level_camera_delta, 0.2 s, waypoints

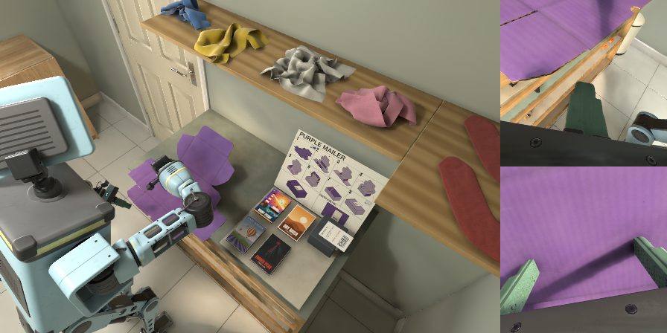R -342 1160 763, 5 100 6, -77 0 64, 110. L -562 1209 715, 85 50 -16, -18 -1 -98, 0. Base. Camera 2015, 0 79 62, 100 -1 0

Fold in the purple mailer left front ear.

R501513497500501501500 L527502502500500500500 B500500500
